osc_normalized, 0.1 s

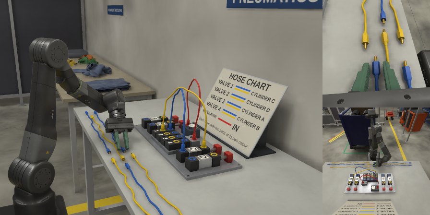R 406 26 18, -7 -72 -69, -99 0 11, 24. Base. Camera 69 -1106 551, 39 87 -30, 92 -40 2

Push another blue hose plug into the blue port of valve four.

[0.000, 0.000, 0.000, 0.000, 0.000, 0.000, 1.00, 0.000, 0.000, 0.000]
